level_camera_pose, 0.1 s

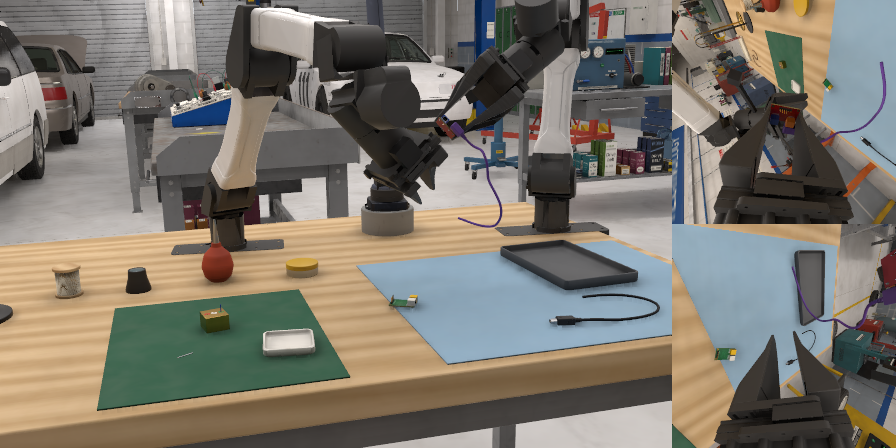R 113 197 1017, 62 73 28, 69 -68 24, 24. L 164 115 1098, -75 51 -41, 63 75 -22, 34. Camera 341, -1 23 97, 100 3 0
R528549504562573528569432524024 L541529525425551459563575478034

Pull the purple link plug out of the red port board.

R531550505563572528568431525024 L544535522426554460567559454030
